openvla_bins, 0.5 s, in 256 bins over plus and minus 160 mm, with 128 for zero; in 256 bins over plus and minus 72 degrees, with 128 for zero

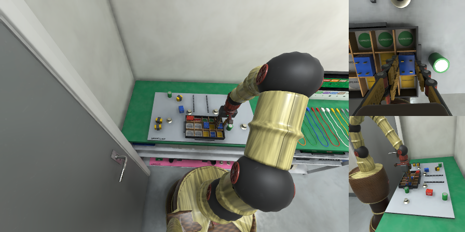R 317 56 938, 0 54 84, 100 5 -3, 33. Base. Camera 1736, 0 -54 -84

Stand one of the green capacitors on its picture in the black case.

128 128 129 128 128 128 94 128 128 128
